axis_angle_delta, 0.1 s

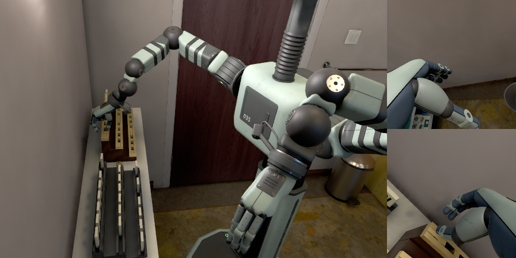R 502 -427 174, 3 -1 -100, 94 -34 3, 20, tips 12 23 104, 20 56 105, 5 56 105, -8 34 55. L 461 342 433, 0 0 -100, -96 -29 0, 81, tips 13 10 103, 18 -89 104, 3 -89 105, -11 -90 102. Base. Camera 767 573 862, -48 -68 -55, -85 52 10

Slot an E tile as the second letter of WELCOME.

right position: 2.0 5.1 -0.7; rotation: 0.31 0.88 -0.35 0.7; gripper: 2.0; thumb: 0.0 0.0 0.0; index: 0.0 0.0 0.0; middle: 0.0 0.0 0.0; ring: 0.0 0.0 -0.1
left position: 0.0 0.0 0.0; rotation: -0.97 -0.23 -0.03 0.1
base: 0.0 0.0 0.0
